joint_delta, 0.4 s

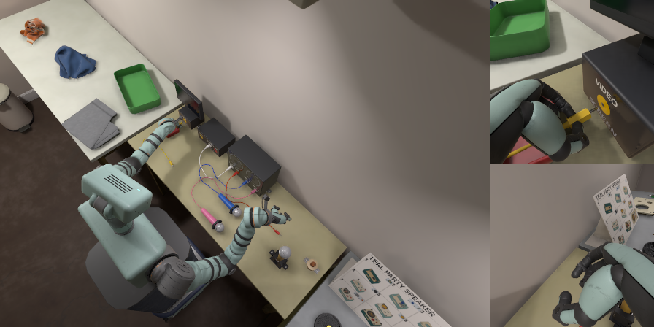R joints 35 12 8 121 40 -136 138, 534 -295 293, 66 30 -69, 26 -95 -17, 13, tips 14 21 90, 14 58 92, 5 36 63. L joints 26 27 16 66 20 -72 112, 562 526 28, 55 -19 -81, -2 -98 21, 2, tips 16 -29 91, 15 -48 91, 5 -38 52. Torso joints 303. Base. Camera 90 -443 1464, 36 32 -88, 73 -68 6

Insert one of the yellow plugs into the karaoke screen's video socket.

R500500500500500500500501t499500500i500501500m500500499 L508509494486510514476498t501492497i501507496m500500500 B500500500
